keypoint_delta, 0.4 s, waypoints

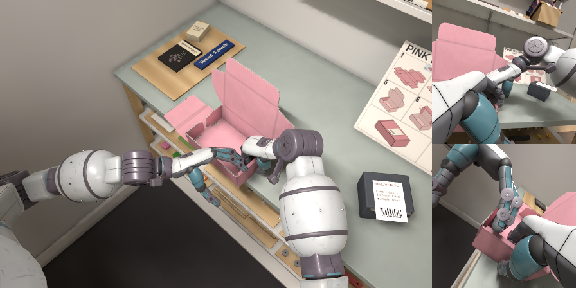R 58 958 562, 1 100 3, -71 -1 70, 6, tips 21 48 153, 30 74 153, 6 74 154. L -29 899 480, 69 64 -34, -62 28 -73, 101, tips 21 3 153, 29 -118 155, 8 -121 154. Base. Camera 1780, -6 82 56, 100 7 0

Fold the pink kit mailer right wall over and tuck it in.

R500516501499500501507501493t501506498i500502501m500499500 L502512502501497502496503496t500500500i499501500m498505501 B500500500
